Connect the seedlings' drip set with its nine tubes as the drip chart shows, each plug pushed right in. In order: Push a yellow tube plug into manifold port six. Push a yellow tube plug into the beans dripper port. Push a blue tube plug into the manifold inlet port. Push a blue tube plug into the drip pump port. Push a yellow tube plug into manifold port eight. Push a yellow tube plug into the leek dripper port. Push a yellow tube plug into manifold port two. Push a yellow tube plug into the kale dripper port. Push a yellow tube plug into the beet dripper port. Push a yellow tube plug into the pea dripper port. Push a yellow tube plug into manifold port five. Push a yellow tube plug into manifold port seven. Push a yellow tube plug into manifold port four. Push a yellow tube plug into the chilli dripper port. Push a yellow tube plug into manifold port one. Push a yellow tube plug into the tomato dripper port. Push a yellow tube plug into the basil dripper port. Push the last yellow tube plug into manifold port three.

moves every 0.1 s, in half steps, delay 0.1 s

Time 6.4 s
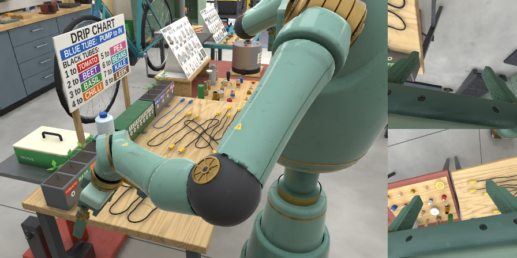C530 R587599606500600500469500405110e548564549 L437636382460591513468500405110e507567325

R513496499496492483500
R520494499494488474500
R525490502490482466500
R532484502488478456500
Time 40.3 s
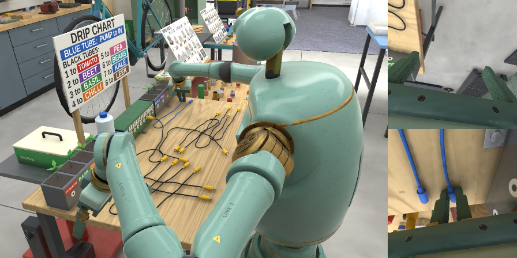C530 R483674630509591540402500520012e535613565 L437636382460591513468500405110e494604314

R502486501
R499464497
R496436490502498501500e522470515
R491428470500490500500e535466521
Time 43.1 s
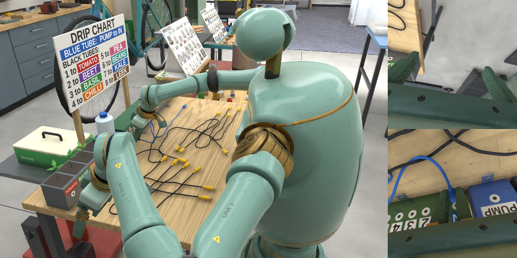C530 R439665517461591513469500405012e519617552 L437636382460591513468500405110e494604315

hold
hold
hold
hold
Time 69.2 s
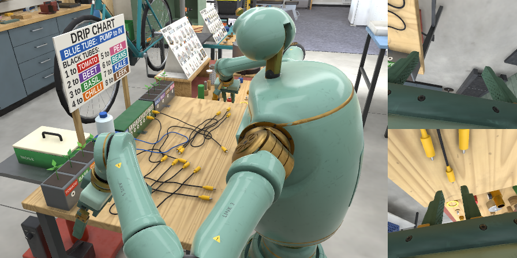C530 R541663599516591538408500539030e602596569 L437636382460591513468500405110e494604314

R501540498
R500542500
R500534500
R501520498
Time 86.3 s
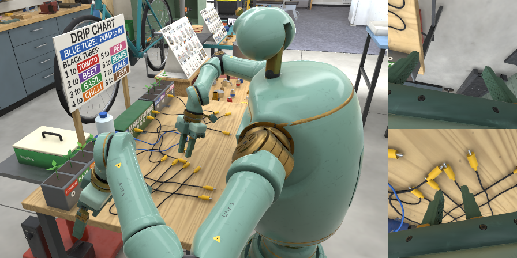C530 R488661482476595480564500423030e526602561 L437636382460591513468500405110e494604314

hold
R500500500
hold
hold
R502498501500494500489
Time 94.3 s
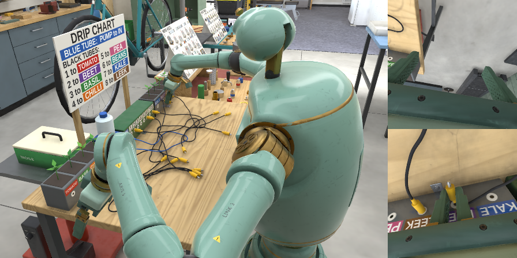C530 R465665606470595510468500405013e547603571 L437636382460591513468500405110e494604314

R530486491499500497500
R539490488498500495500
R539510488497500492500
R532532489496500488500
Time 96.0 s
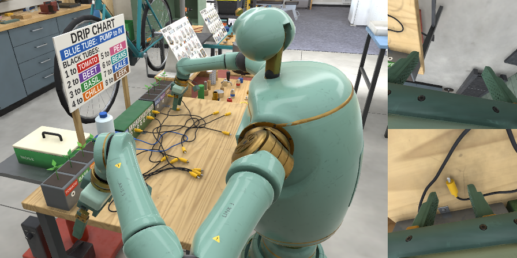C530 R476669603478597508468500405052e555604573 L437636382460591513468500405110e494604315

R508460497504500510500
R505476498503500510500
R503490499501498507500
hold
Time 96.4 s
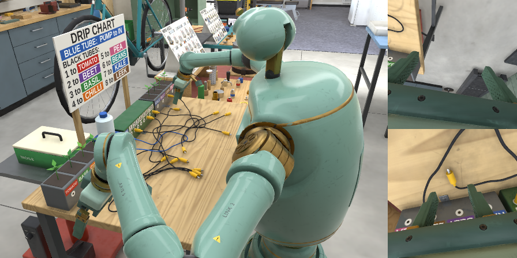C530 R477662602471595510468500405052e561601575 L437636382460591513468500405110e494604315

hold
hold
R502504501500496500478
R500510500500490500500
R499524497500488500500
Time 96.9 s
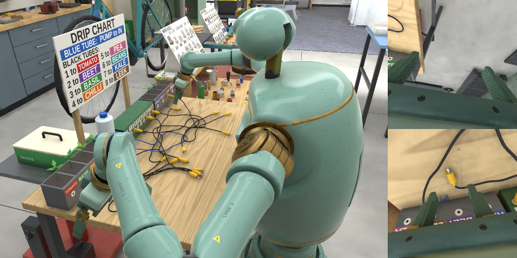C530 R477663602470595509470500405052e562602575 L437636382460591513468500405110e494604314

R501536498500488500500
R502542501500492500500
R500540500
R500528500
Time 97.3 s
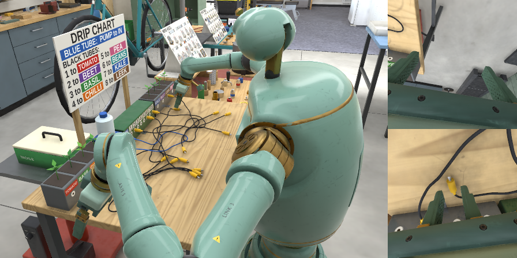C530 R477670602470595507478500402030e561604574 L437636382460591513468500405110e494604314

R501514498
R503506499
R503502499500500500470
R502500501
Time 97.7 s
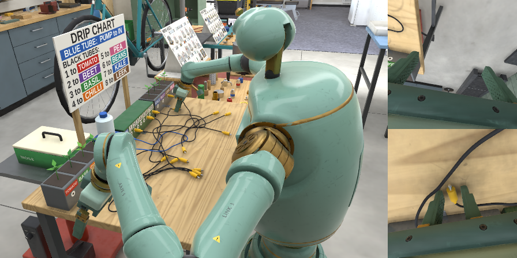C530 R477674602470595507478500402030e560606574 L437636382460591513468500405110e494604314

hold
hold
hold
R501494498
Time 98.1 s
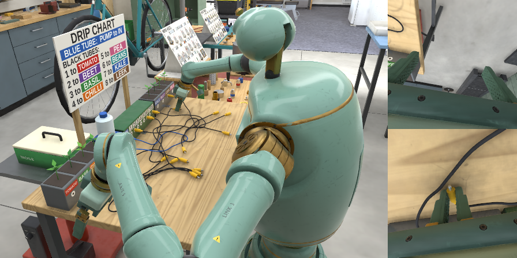C530 R477674602470595507478500402013e560606574 L437636382460591513468500405110e494604315

R501490498500496500500
R501484498500480500500
R502484496500462500500e500492500
R503490493500440500500e492496499
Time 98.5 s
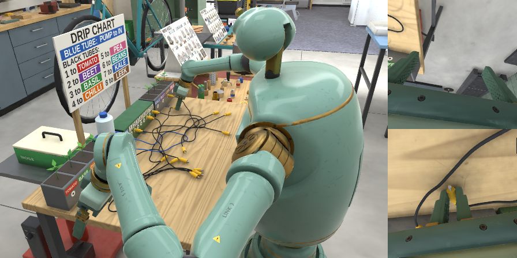C530 R477672601469595503489500401013e560605574 L437636382460591513468500405110e494604314

R506496490500422500500
R507500488500412500500
R507500488502410501500
R505500487502408501500
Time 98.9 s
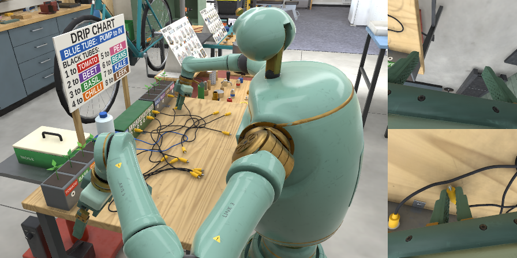C530 R478671599473595485547500412013e557606574 L437636382460591513468500405110e494604314

R505498489502412501500
R505500489500424500500
R506502491500442500500
R504506495500466500500
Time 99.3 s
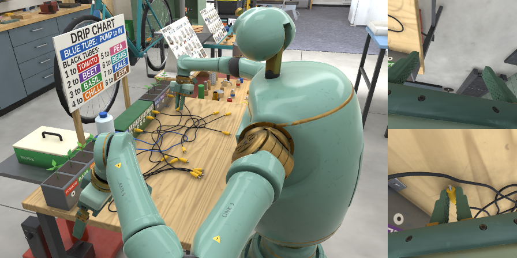C530 R479671597486595472590500455013e546609571 L437636382460591513468500405110e494604314

R503512499503486499500
R500512500
R500508500500498500517
hold
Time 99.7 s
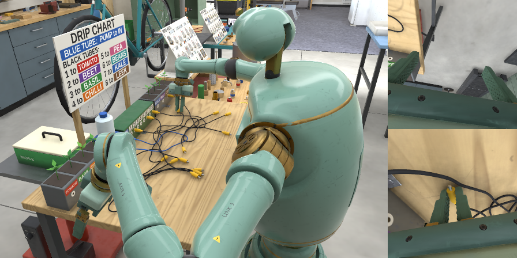C530 R479674597490595471594500466015e542610569 L437636382460591513468500405110e494604315

hold
hold
hold
R502490501
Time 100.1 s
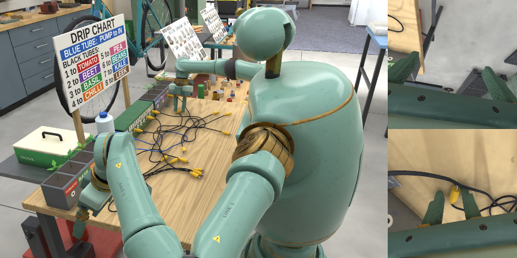C530 R479674597490595471594500466030e542611569 L437636382460591513468500405110e494604314

R502478501
R501458498500502500500e511474509
R501444498500506500500
R502454501500524500500
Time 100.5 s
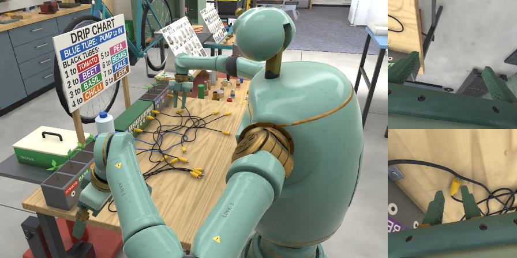C530 R479668597489595471594500465030e543608570 L437636382460591513468500405110e494604314

R500472500500546500500
R500486500500568500500
R500494500500584500500
R500498500497592501500
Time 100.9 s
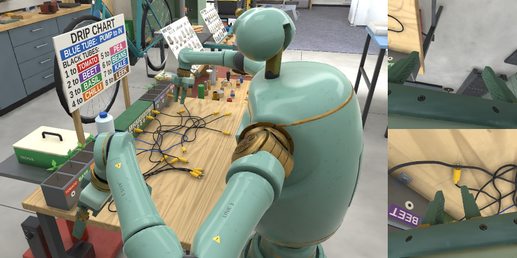C530 R479662597479595479572500430030e553604573 L437636382460591513468500405110e494604314

R500500500497594501500
R502500501500596500500
R502498501500596500500
R502498501497596501500e514486502
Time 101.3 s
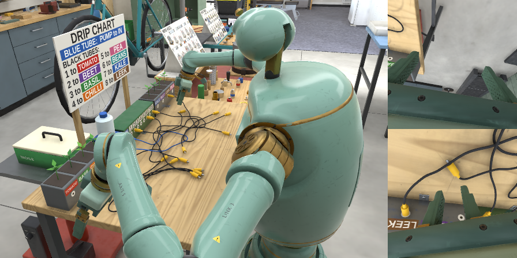C530 R479663597470595499507501400030e564602575 L437636382460591513468500405110e494604314

R500498500497596501500
R500500500500596500500
R500502500500594500500
R500500500498596499500
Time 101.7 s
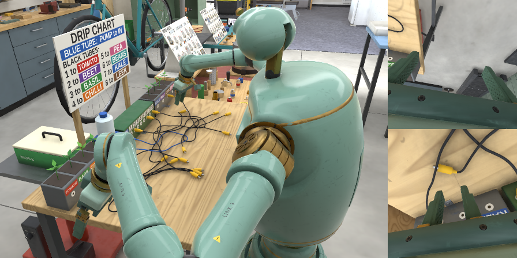C530 R479662597476595519439500421030e564600575 L437636382460591513468500405110e494604314

R503500499498596499500
R503498499500596500500e454488492
R502500501500594500500
R500498500500590500500
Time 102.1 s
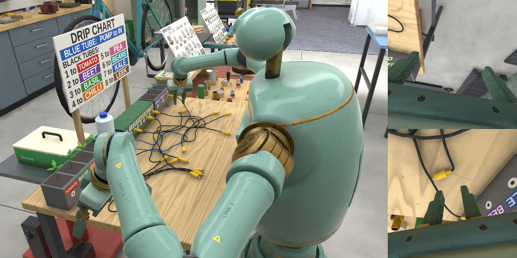C530 R479662597494595531402500482030e556599574 L437636382460591513468500405110e494604315

R501498498500578500500
R503500499500554500500
R503500499500530500500
hold
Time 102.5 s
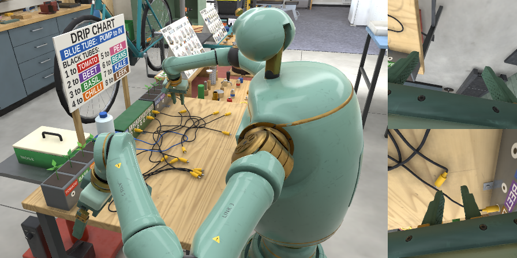C530 R480662597510595530405500532030e546598571 L437636382460591513468500405110e494604315

R500498500500502500500
hold
hold
R503500499500504500500
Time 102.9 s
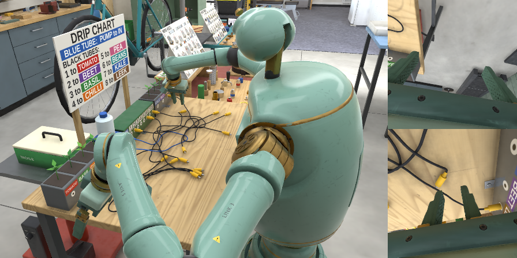C530 R479662597511595529406500534030e545598571 L437636382460591513468500405110e494604314

R505500498498510499500
R510498496497522501500
R517498496497536501500
R519502495497544503500
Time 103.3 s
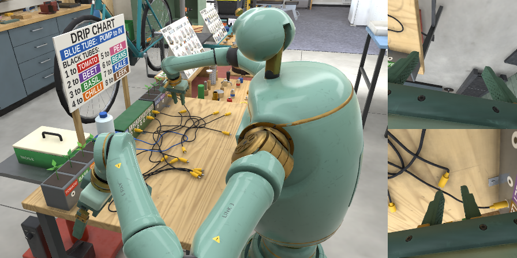C530 R481662597514595527411500546030e544597571 L437636382460591513468500405110e494604314

R517506494497542503500
R513518495497532501500
R508532497498520499500
R505544498500510500500
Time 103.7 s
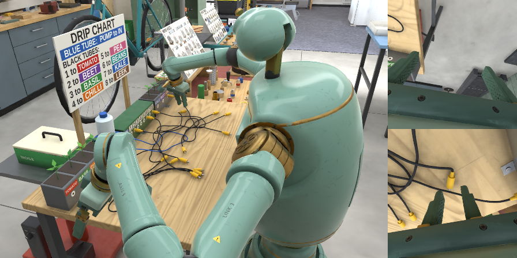C530 R484666596519596520427500569030e544598571 L437636382460591513468500405110e494604314

R503544499e493512497
R500530500
R500516500
hold
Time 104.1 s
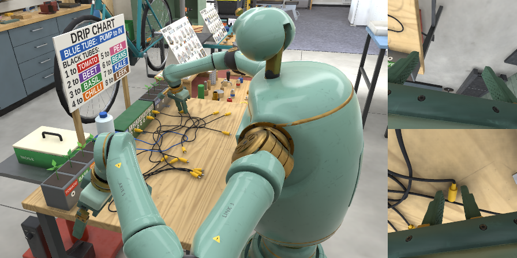C530 R485674595520596520429500571030e542600570 L437636382460591513468500405110e494604314

R502500501500500500470
hold
hold
hold
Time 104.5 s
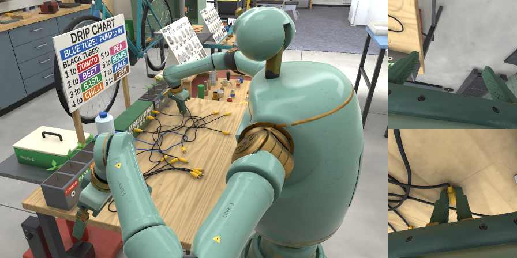C530 R485674596520596520429500571012e542601570 L437636382460591513468500405110e494604314

R501498498
R501490498
R500476500500498500500
R498448499500494500500
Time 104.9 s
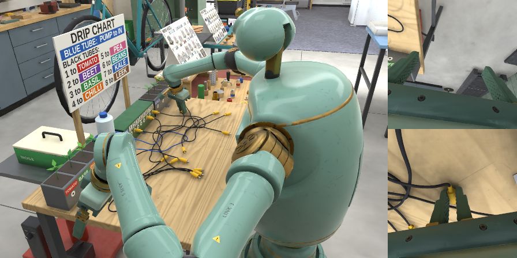C530 R485673595520596520429500571013e542601570 L437636382460591513468500405110e494604314

R496426498500488500500
R491426496500466500500
R483440493500444500500
R475464492500426500500
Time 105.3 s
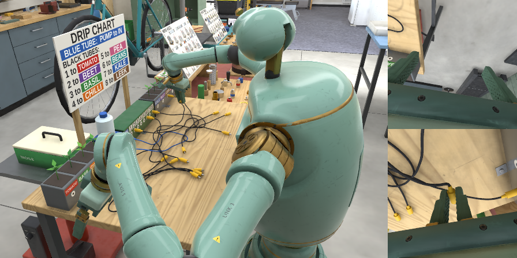C530 R483658595515596523417500555013e545595571 L437636382460591513468500405110e494604314

R471486492501414498500
R469496492502410501500
R470498490502408501500
R471498491502408501500e519506506
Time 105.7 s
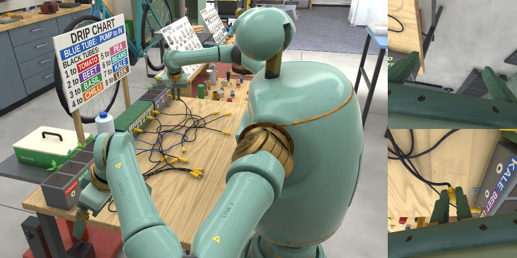C530 R476655593498596528400500493013e549596572 L437636382460591513468500405110e494604314

R470500490501408503500
R470498490501408503500
R472500489502408501500
R471508491502416501500
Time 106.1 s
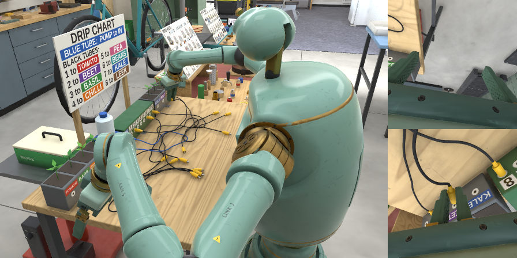C530 R469655591480596521428500430013e553598573 L437636382460591514468500405110e494604314

R473518493501428503500
R477534497499452502500
R482544501500476500500
R488536502502490501500
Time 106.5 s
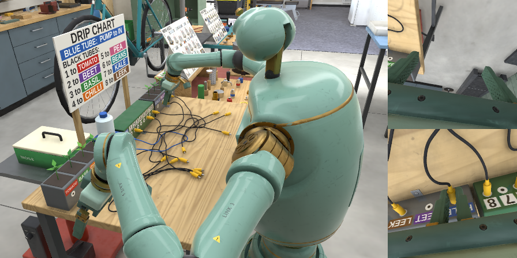C530 R464661589472596509467499406013e551602573 L437636382460591513468500405110e494604314

R496522500
hold
hold
hold
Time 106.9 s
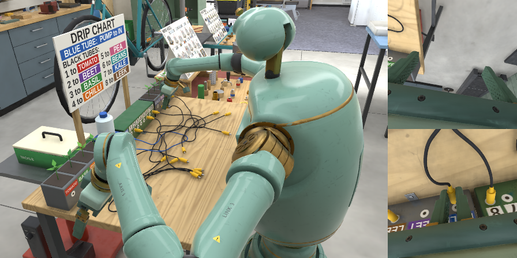C530 R462665590472595509469500405013e549604572 L437636382460591513468500405110e494604314

R500500500
R497498501499500497500
R495498502499498497500
R493498501499498497500
R490498503
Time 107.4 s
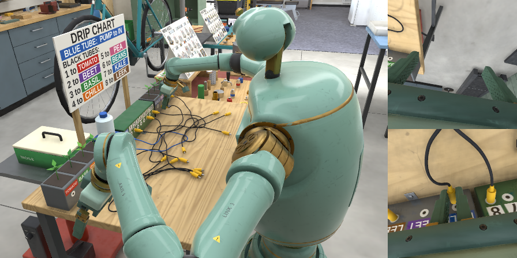C530 R462665590473596509470500405013e548604572 L437636382460591513468500405110e494604314

R488498504
R483500504
R481502505
R483502506
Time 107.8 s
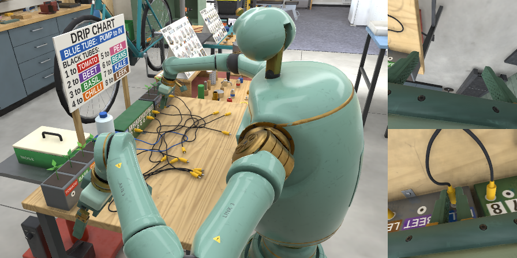C530 R459665591474596508470500405013e544605570 L438636382460591514468500405110e494604315

R484502507
hold
hold
R495502502
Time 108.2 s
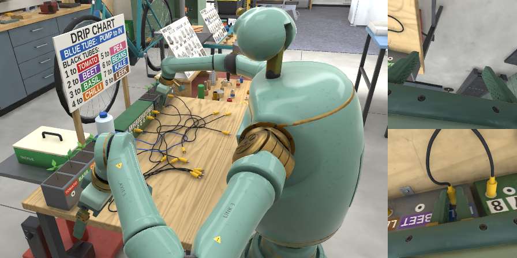C530 R458665591475596508470500405013e542605569 L438636382460591514468500405110e494604315

R497502501
R500502500
R503502499
hold
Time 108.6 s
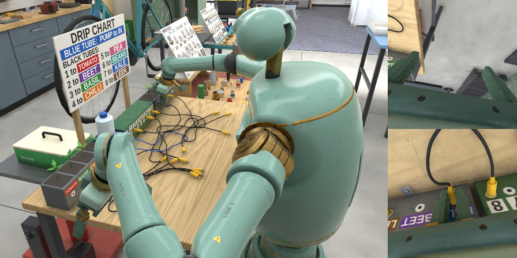C530 R458665591474596508470500405013e543605570 L437636382460591513468500405110e494604314

hold
R501500498500500500510
R503500499500500500508e502492501
hold
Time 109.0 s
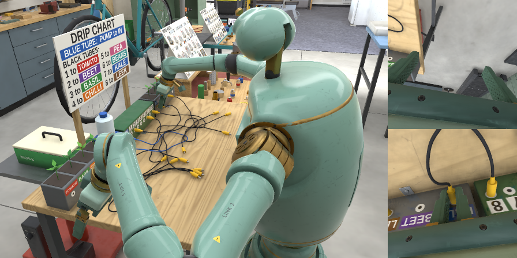C530 R458665591473596509470500405017e543605570 L437636382460591513468500405110e494604314

R500498500
R500498500
R503488499
R506472496
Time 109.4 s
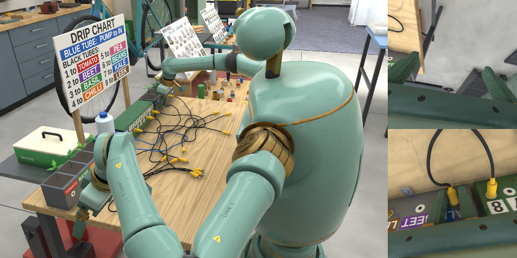C530 R458665591473596509470500405021e543604570 L437636382460591513468500405110e494604314

R512450487500494500500
R516438476500484500509
R525454445500462500500
R533478414500438500500
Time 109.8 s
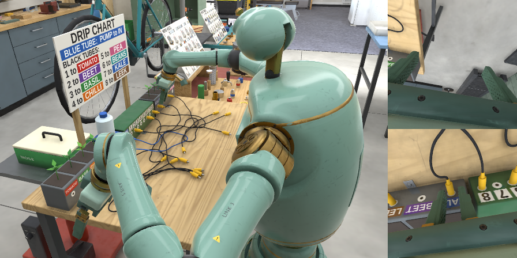C530 R460656588473596507475500403030e547601571 L437636382460591513468500405110e494604314

R538496390500422500500
R541504378499412502500
R541506374497408501500
R541504372498408499500
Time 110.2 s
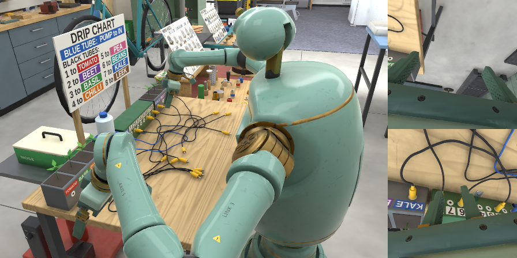C530 R468654566472596492530501405030e556601574 L437636382460591513468500405110e494604314

R543506373498410499500e492500499
R543506373497410501500
R543506373497408501500
R543504375498408499500
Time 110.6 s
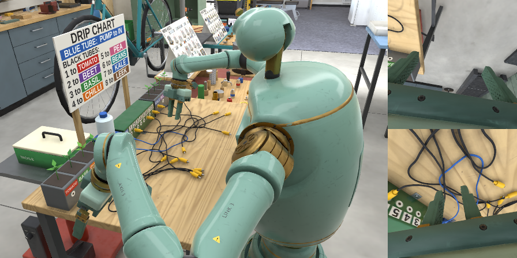C530 R477655539483596476584501445030e556602574 L437636382460591513468500405110e494604315

R540506380496414498500
R537508394496424498500
R526520426498446499500
R515530459500470500500
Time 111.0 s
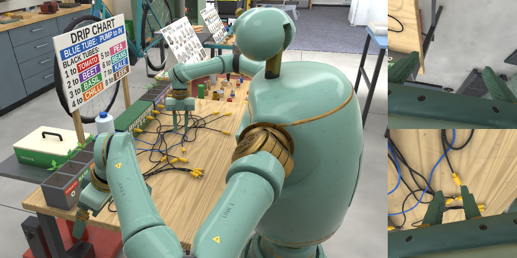C530 R485656513502595470600500506030e545605571 L437636382460591513468500405110e494604315

R507528483
R502520496498498499500
R500510500
hold
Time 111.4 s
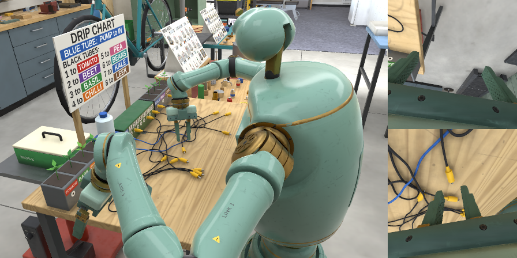C530 R487662508506595470598500520030e541608569 L437636382460591513468500405110e494604315

hold
R502502501
R501510503
R499524502500498500500
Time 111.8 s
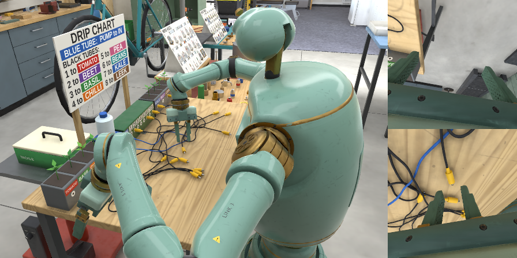C530 R487663508506595470598500520030e542609569 L437636382460591513468500405110e494604314

R499536502
R499542502
R499540502
R502528501
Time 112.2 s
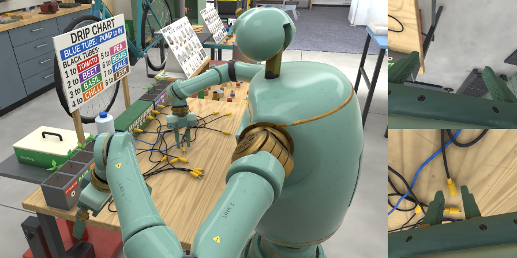C530 R487671508507595469598500520030e542612568 L437636382460591513468500405110e494604314

R503514499
R500504500
R500500500500500500470
hold
